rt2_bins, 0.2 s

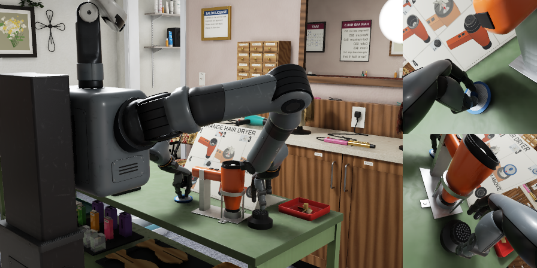R 541 -180 898, 2 -1 -100, 70 72 1, 71, tips 17 3 123, 28 90 125, 6 91 125, -13 40 66. L 552 178 847, 6 0 -100, -100 1 -6, 1, tips 16 -33 123, 24 -57 125, 6 -44 73, -13 -40 66. Base. Camera -611 -954 1373, 73 66 -18, 67 -75 0

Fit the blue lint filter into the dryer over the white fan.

0 128 128 128 128 128 128 65 128 128 128 128 128 128 128 128 128 128 128 128 128 128 133 128 128 128 255 128 127 128 128 129 127 128 128 127 128 128 127 128 128 128
